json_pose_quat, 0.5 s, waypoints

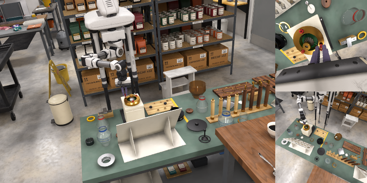R 771 -40 251, -1 0 -100, -17 -98 1, 10. Base. Camera 2341 -200 1117, -87 14 -48, 22 97 -12
{"arm": {"position": [0.771, -0.040, 0.251], "rotation": [0.003, 0.996, -0.088, -0.006], "gripper": 0.010}, "base": [0.000, 0.000, 0.000]}

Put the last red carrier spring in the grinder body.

{"arm": {"position": [0.772, -0.039, 0.240], "rotation": [0.003, 0.996, -0.090, -0.007], "gripper": 0.000}}
